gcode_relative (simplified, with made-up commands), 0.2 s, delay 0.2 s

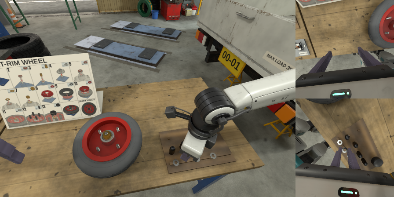R 303 -176 893, 0 1 -100, 75 -66 0, 23. L 329 360 1003, 0 0 -100, 1 -100 0, 104. Base. Camera 149 -14 1360, 68 -11 -72, -16 -99 0

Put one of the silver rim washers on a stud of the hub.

T1 G91 G1 X14.0 Y52.2 Z19.3 A0.1 B-0.1 C-0.9 S11.9
